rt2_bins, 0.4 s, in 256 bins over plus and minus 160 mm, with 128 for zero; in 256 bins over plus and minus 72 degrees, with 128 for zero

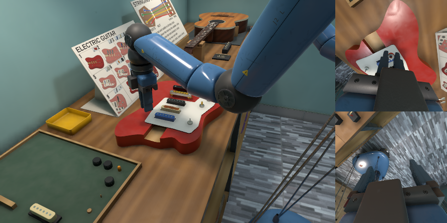R 357 -382 118, 0 0 -100, -5 -100 0, 94. L 541 224 115, 0 -1 -100, 96 -29 0, 17. Base. Camera 8 630 529, 61 -57 -55, -70 -71 -4

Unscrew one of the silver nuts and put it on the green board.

0 128 128 128 128 128 128 0 143 216 126 128 127 78 255 128 128 128
